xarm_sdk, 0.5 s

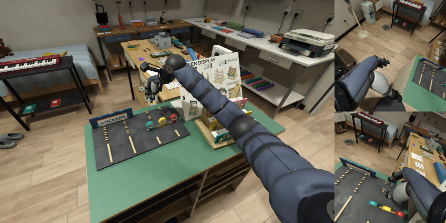R 672 -141 173, -5 29 -95, 100 6 -3, 15, tips 15 32 124, 24 62 125, 6 62 125, -10 40 66, -21 39 60. L 376 333 361, 24 -58 -78, -59 -72 36, 96, tips 15 12 123, 21 -106 124, 4 -106 125, -13 -107 122, -28 -104 102. Base. Head -20 41. Camera 129 -28 573, 71 -25 -66, -34 -94 0
right.set_servo_cartesian([672.1, -141.4, 172.8, -178.1, -17.2, 92.7])
right.set_gripper_position(134)
right.move_thumb(14.9, 31.8, 124.3)
right.move_index(24.0, 62.1, 125.2)
right.move_middle(6.4, 61.9, 125.5)
right.move_ring(-9.8, 40.1, 65.8)
right.move_little(-21.0, 39.5, 59.6)
left.set_servo_cartesian([375.5, 333.1, 361.4, 155.1, -31.3, -25.5])
left.set_gripper_position(850)
left.move_thumb(15.0, 12.0, 123.1)
left.move_index(21.1, -105.7, 124.2)
left.move_middle(4.0, -106.2, 125.3)
left.move_ring(-12.6, -106.9, 121.5)
left.move_little(-28.1, -104.4, 102.2)
base.move(0.0, 0.0, 0.0)
head.move(-19.8, 41.3)

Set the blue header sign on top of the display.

right.set_servo_cartesian([717.6, -34.8, 132.6, -179.3, -23.5, 94.5])
right.set_gripper_position(132)
right.move_thumb(14.9, 31.6, 124.3)
right.move_little(-21.7, 39.3, 59.1)
left.set_servo_cartesian([375.5, 333.2, 361.2, 155.0, -31.3, -25.5])
